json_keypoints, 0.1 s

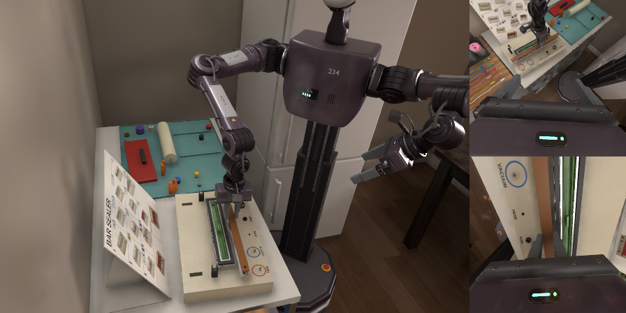R 517 -120 990, 0 0 -100, 62 -78 0, 21. L 469 219 1288, -2 -67 -74, -100 3 0, 110. Base. Camera 1315 243 1830, -75 -34 -57, -46 89 6
{"right": {"points": [517.4, -120.4, 1110.1, 504.6, -104.4, 990.1, 530.1, -136.5, 990.1]}, "left": {"points": [471.2, 299.9, 1376.4, 403.8, 221.0, 1287.8, 533.7, 217.0, 1287.8]}, "base": [0.0, 0.0, 0.000]}

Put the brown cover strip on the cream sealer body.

{"right": {"points": [517.3, -120.5, 1106.5, 506.9, -107.6, 986.5, 527.2, -133.7, 986.5]}, "left": {"points": [471.1, 299.6, 1376.5, 403.6, 220.8, 1287.9, 533.6, 216.8, 1287.9]}, "base": [0.1, 0.0, 0.000]}
